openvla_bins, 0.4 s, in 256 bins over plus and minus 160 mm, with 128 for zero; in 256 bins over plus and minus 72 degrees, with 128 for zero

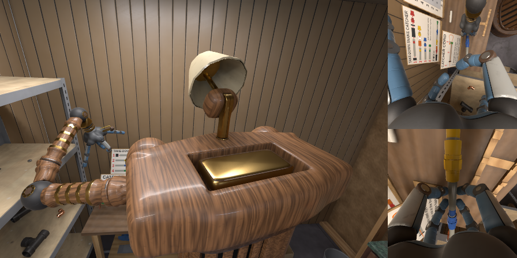R -390 534 1357, -24 84 50, -52 32 -79, 29, tips 0 -24 178, 25 0 178, 0 25 178, -25 0 178. L -549 130 1142, 19 72 66, 81 27 -53, 30, tips 0 25 163, 146 0 157, 0 -25 163, -146 0 158. Base. Camera 1127, 5 -92 -39

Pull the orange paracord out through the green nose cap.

122 158 140 130 131 120 19 128 128 128 128 128 128 128 128 128 128 128 128 128 128 128 128 128 128 39 128 128 128 128 128 128 128 128 128 128 128 128 128 128 128
